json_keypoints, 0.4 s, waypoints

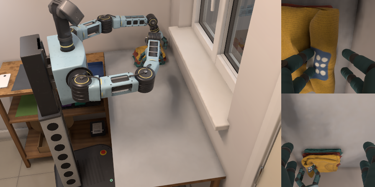R 511 110 180, 8 42 -91, -98 18 0, 112, tips 18 -66 131, 19 66 131, -19 66 131, -19 -66 131. L 671 370 87, 27 -5 -96, 95 -16 28, 45, tips 18 31 131, 19 -31 131, -19 -31 131, -19 31 131. Base. Camera 36 -1211 1119, 22 73 -65, 95 -32 -3
{"right": {"points": [501.5, 60.5, 289.0, 575.4, 98.7, 180.3, 445.8, 122.0, 180.1], "thumb": [18.3, -65.6, 130.8], "index": [18.6, 66.5, 130.9], "middle": [-18.6, 66.4, 130.9], "ring": [-18.6, -66.2, 131.1]}, "left": {"points": [638.3, 376.3, 202.5, 701.7, 365.1, 96.2, 639.9, 375.3, 78.2], "thumb": [18.4, 30.5, 130.9], "index": [18.6, -30.8, 130.9], "middle": [-18.6, -30.8, 130.7], "ring": [-18.6, 31.1, 130.8]}, "base": [0.0, 0.0, 0.000]}

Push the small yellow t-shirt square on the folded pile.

{"right": {"points": [501.4, 60.6, 289.0, 575.4, 98.8, 180.3, 445.7, 122.1, 180.1], "thumb": [18.3, -65.8, 130.7], "index": [18.6, 66.4, 131.0], "middle": [-18.6, 66.3, 131.0], "ring": [-18.6, -66.1, 131.2]}, "left": {"points": [641.9, 376.5, 203.7, 705.1, 365.4, 97.3, 643.9, 375.5, 79.4], "thumb": [18.4, 30.2, 130.9], "index": [18.6, -30.3, 130.8], "middle": [-18.6, -31.2, 130.8], "ring": [-18.6, 31.4, 130.9]}, "base": [0.0, -0.1, 0.000]}
